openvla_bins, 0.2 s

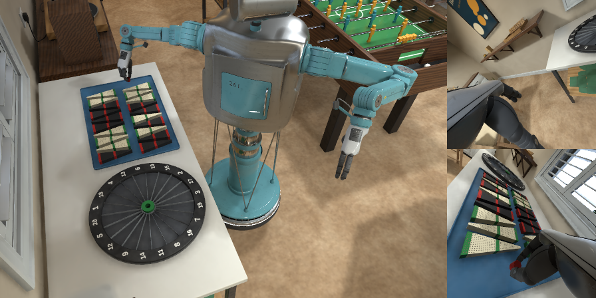R -489 -365 1781, -3 67 75, -33 70 -64, 6, tips 15 31 125, 15 61 126, 6 44 68. L 391 45 1154, -3 67 74, 32 -70 64, 96, tips 15 12 123, 21 -106 124, 4 -106 125. Base. Camera 1149, 3 -67 -74

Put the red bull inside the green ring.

133 139 95 128 128 128 0 128 128 128 128 128 128 128 128 128 128 128 128 128 128 128 255 128 128 128 128 128 128 128 128 128 128 128 128
